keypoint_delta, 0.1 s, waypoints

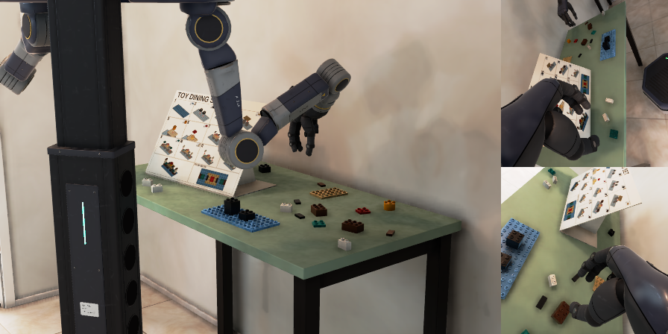R 136 462 2035, 0 100 0, -47 0 88, 41, tips 15 19 124, 24 74 125, 6 75 125, -10 40 66, -21 39 59. L -469 321 2350, 0 100 0, -93 0 36, 42, tips 15 -18 124, 23 -76 125, 6 -76 125, -10 -40 66, -21 -39 60. Base. Camera 1413, 0 24 97, 100 1 0

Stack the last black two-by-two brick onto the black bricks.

R500501501501499495498500503t500499500i500501500m500501500r500500499l500500499 L500500501504499497496499502t500500500i500500500m500500500r500501499l500500500 B534521465
